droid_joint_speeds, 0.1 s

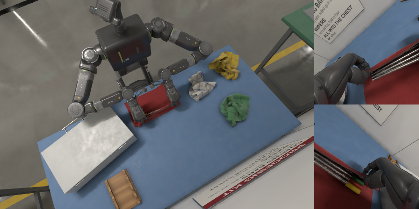R joints 72 43 -87 130 27 -88 86, 431 -114 899, 14 0 -99, 99 0 14, 0, tips 16 45 121, 24 55 124, 2 53 123, -10 43 56, -22 42 51. L joints 74 41 -89 130 27 -90 89, 427 109 899, 14 0 -99, -99 -1 -14, 0, tips 17 -47 120, 23 -58 125, 4 -52 122, -10 -43 56, -22 -42 51. Torso joints 285. Base. Camera 824 -136 2019, -36 12 -92, 46 89 -6

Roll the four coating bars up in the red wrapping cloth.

[0.00, 0.00, 0.00, 0.00, 0.00, 0.00, 0.00, 1.00, 0.000, 0.000, 0.000, 0.000, 0.000, 0.000, 0.000, 0.000, 0.000, 0.000, 0.000, 0.000, 0.000, 0.000, 0.000, 0.00, 0.00, 0.00, 0.00, 0.00, 0.00, 0.00, 1.00, 0.000, 0.000, 0.000, 0.000, 0.000, 0.000, 0.000, 0.000, 0.000, 0.000, 0.000, 0.000, 0.000, 0.000, 0.000, 0.000, 0.000, 0.000, 0.00]
